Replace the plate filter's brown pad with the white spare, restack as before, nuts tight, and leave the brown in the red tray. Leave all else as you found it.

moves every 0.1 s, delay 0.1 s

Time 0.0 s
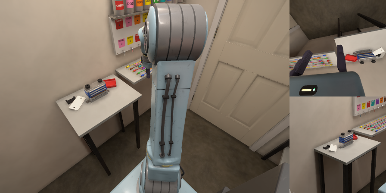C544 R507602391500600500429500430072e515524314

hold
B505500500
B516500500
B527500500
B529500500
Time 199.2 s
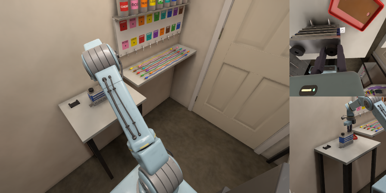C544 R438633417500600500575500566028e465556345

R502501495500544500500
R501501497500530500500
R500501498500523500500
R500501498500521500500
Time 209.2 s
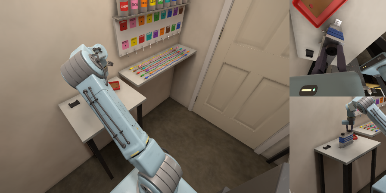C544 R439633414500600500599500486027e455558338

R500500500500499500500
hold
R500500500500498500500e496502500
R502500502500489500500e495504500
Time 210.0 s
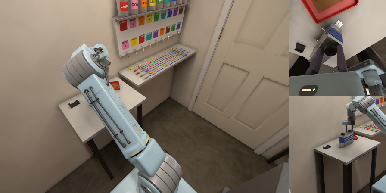C544 R440633416500600500595500531038e458558341

R495500507500445500500
R493500506500444500500
R492500504500445500500
R492500502500444500500
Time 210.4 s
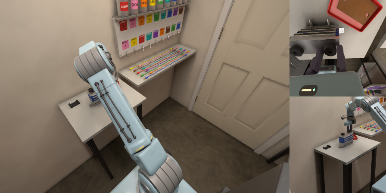C544 R437633419500600500541500591038e464558346

R492499501500444500500
R492500499500446500500
R491500497500444500500
R493500495500445500500
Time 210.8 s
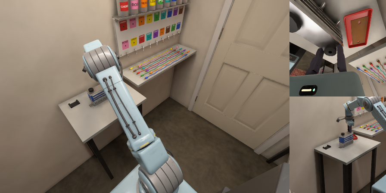C544 R434633419500600500458500591038e468558349

R494501494500445500500
R495501493500445500500
R496500492500445500500
R499499491500445500500
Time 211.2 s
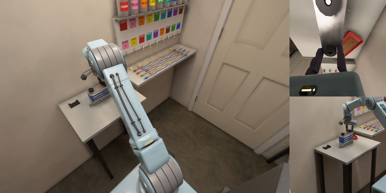C544 R431633416500600500404500529038e473556350

R501500491500445500500
R502500492500445500500
R504500492500445500500
R506500494500445500500
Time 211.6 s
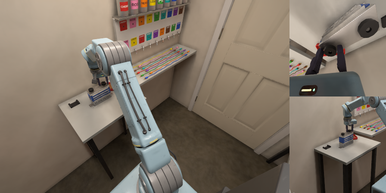C544 R432633412500600500415500448038e479554351

R507500495500444500500
R508500496500445500500
R508500497500446500500
R508500499500448500500e519500508
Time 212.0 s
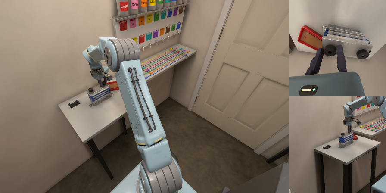C544 R435633410500600500483500401038e486552353

R508500501500448501500
R508500503500448501500
R507501504500449500500
R506500506500450500500
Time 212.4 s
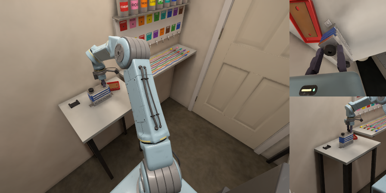C544 R438633411500600500558500418038e493554357

R505500507500449500500
R503500507500450500500
R502500508500451500500e512511511
R501500507500453500500e513514514
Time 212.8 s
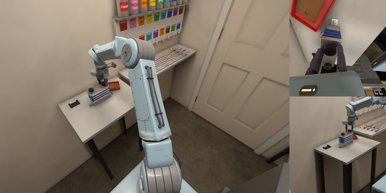C544 R440633414500600500598500481038e498557362

R499501506500459500500e509512511
R496500504500469501500e503508507
R496500502500482500500
R499500501
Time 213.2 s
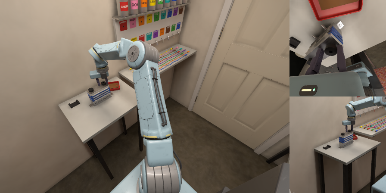C544 R439633416500600500593500536038e500561365

hold
hold
R500500499500500500462
hold
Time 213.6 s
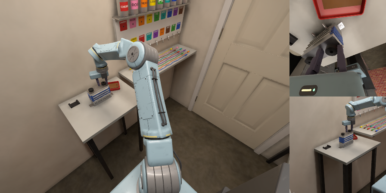C544 R439633416500600500593500538038e500561365

hold
hold
hold
hold
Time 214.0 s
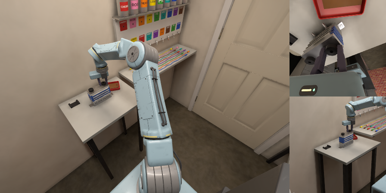C544 R439633416500600500593500538028e500561365

R500500499500512501500
R501500496500531501500
R500500495500543500500
R499500494500548500500
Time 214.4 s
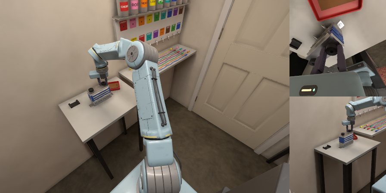C544 R439633415500600500600500508028e498559363

R499500494500549500500
R498500495500549500500e495494493
R497500495500550500500
R496500496500551500500
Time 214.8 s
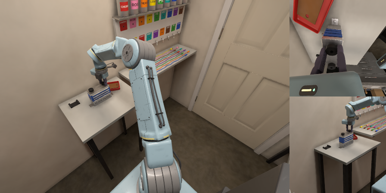C544 R438633413500600500579500438028e495556360

R495500496500551500500
R495500497500551500500
R494500498500552500500
R494500500500553500500
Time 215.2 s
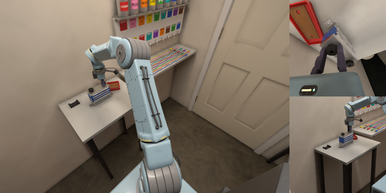C544 R436633411500600500512500401028e490554356

R494500501499553500500
R495500502499555500500e487501496
R495500503499555500500e487502497
R496500504499556500500e486503497
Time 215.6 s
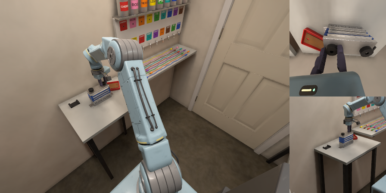C544 R433633412500600501436500423028e483554354

R497500505499556500500e486503497
R498500505499556500500e487504497
R500500505499556500500
R501500505499556500500
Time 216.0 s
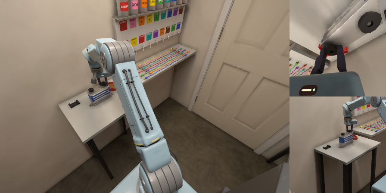C544 R432633415500600501400500498028e477555352

R502500505499556500500
R503500504499556500500
R504500503499556500500
R505500502499555500500
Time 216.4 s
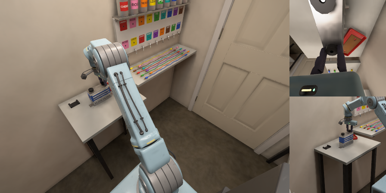C544 R433633418500600500433500574028e472557350

R505500501500555500500
R506500500500556500500
R506500499499556500500
R505500498499556500500e491500493
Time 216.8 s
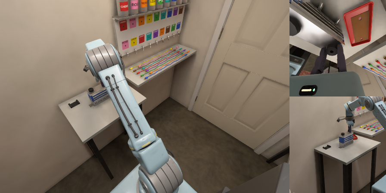C544 R436633418500600500511500599028e467557347

R505500496500556500500
R504500495500556500500
R503500494500555500500
R502500495500551501500
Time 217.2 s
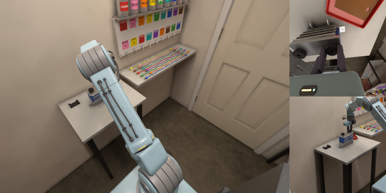C544 R438633417500600500582500557028e462557342

R501500496500539500500
R500500497500529500500
R500500497500526501500
R500500497500524500500
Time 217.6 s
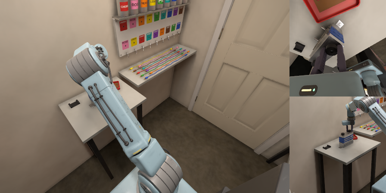C544 R439633415500600500600500504028e457558339

R500500498500515500500e490505495
hold
R500500500
R500500500500500500500
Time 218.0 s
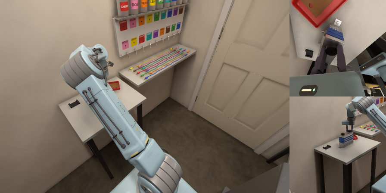C544 R439633414500600500599500486028e455559337

R500500500500500500510
hold
hold
hold
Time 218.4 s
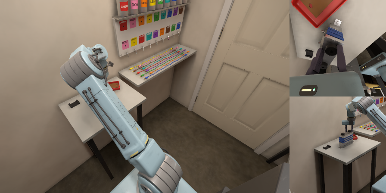C544 R439633414500600500599500486038e455559338

R500500501500499500500
R501500502500489500500e498502500
R503500504500476500500
R502500505500462500500
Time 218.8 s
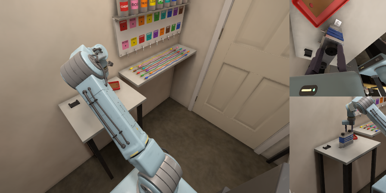C544 R439634415500600500600500498038e455559338

R500500507500451501500
R496500508500445500500
R495500508500445500500
R494500506500445500500
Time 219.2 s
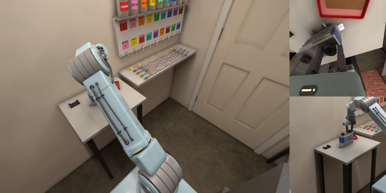C544 R439634418500600500574500567038e462558344

R493500504500444500500
R491500502500444500500
R491499501500444500500
R492500499500445500500
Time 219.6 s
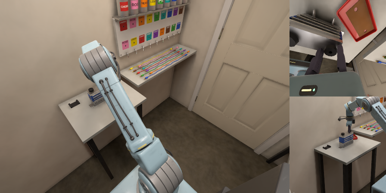C544 R435634419500600500499500600038e466558348

R492500497500446500500
R492500495500444500500
R494500494500445500500
R496501493500444500500
